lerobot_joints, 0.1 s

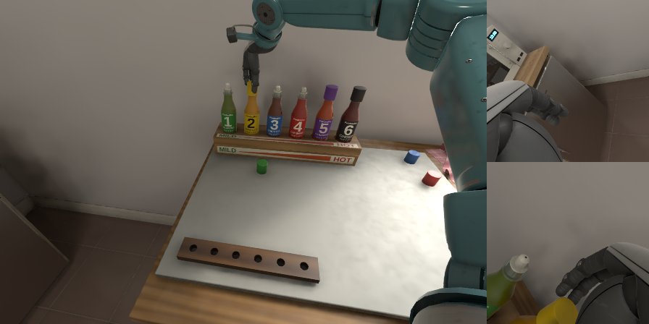R joints -33 136 44 71 93 -59 48, 678 -426 238, 5 -2 -100, 90 -42 5, 39, tips 15 20 125, 24 74 126, 6 74 125. L joints 121 84 -53 118 96 -106 34, 402 398 323, 0 0 -100, -100 0 0, 96, tips 15 12 123, 21 -106 124, 4 -106 125. Torso joints 183. Base. Head -36 39. Camera 194 -50 446, 63 -45 -63, -58 -81 0
{"right_j1.pos": -33.1, "right_j2.pos": 136.1, "right_j3.pos": 44.0, "right_j4.pos": 70.8, "right_j5.pos": 93.3, "right_j6.pos": -58.6, "right_j7.pos": 48.0, "right_grip.pos": 41, "right_thumb_x.pos": 15.1, "right_thumb_y.pos": 19.6, "right_thumb_z.pos": 124.6, "right_index_x.pos": 24.0, "right_index_y.pos": 73.7, "right_index_z.pos": 125.7, "right_middle_x.pos": 6.3, "right_middle_y.pos": 73.9, "right_middle_z.pos": 125.2, "left_j1.pos": 121.1, "left_j2.pos": 84.0, "left_j3.pos": -53.2, "left_j4.pos": 117.6, "left_j5.pos": 96.0, "left_j6.pos": -105.7, "left_j7.pos": 33.8, "left_grip.pos": 100, "left_thumb_x.pos": 15.2, "left_thumb_y.pos": 12.0, "left_thumb_z.pos": 123.1, "left_index_x.pos": 21.2, "left_index_y.pos": -105.7, "left_index_z.pos": 124.2, "left_middle_x.pos": 4.1, "left_middle_y.pos": -106.2, "left_middle_z.pos": 125.3, "t1.pos": 182.9, "forward.pos": 0.0, "left.pos": 0.0, "turn_left.pos": 0.0, "pan.pos": -35.5, "tilt.pos": 38.7}

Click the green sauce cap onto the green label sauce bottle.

{"right_j1.pos": -32.9, "right_j2.pos": 136.3, "right_j3.pos": 44.1, "right_j4.pos": 70.5, "right_j5.pos": 93.6, "right_j6.pos": -59.0, "right_j7.pos": 47.6, "right_grip.pos": 43, "right_thumb_x.pos": 15.1, "right_thumb_y.pos": 17.6, "right_thumb_z.pos": 124.6, "right_index_x.pos": 24.0, "right_index_y.pos": 76.7, "right_index_z.pos": 125.7, "right_middle_x.pos": 6.3, "right_middle_y.pos": 75.9, "right_middle_z.pos": 125.2, "left_j1.pos": 121.1, "left_j2.pos": 84.0, "left_j3.pos": -53.2, "left_j4.pos": 117.6, "left_j5.pos": 96.1, "left_j6.pos": -105.6, "left_j7.pos": 33.8, "left_grip.pos": 100, "left_thumb_x.pos": 15.2, "left_thumb_y.pos": 12.0, "left_thumb_z.pos": 123.1, "left_index_x.pos": 21.2, "left_index_y.pos": -105.7, "left_index_z.pos": 124.2, "left_middle_x.pos": 4.1, "left_middle_y.pos": -106.2, "left_middle_z.pos": 125.3, "t1.pos": 182.9, "forward.pos": -0.2, "left.pos": 0.1, "turn_left.pos": 0.0, "pan.pos": -35.5, "tilt.pos": 38.7}
